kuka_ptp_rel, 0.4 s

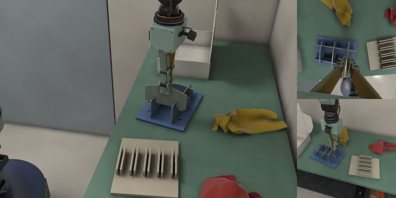R joints -5 43 100 0 37 18, 818 62 132, 0 0 -100, -22 -98 1, 3. Torso joints 162. Camera 937 -884 743, -15 81 -57, 98 19 1

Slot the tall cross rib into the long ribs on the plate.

PTP_REL {A1 0.03, A2 1.94, A3 0.48, A4 -0.03, A5 -2.43, A6 0.01}
GRIP(0.0)
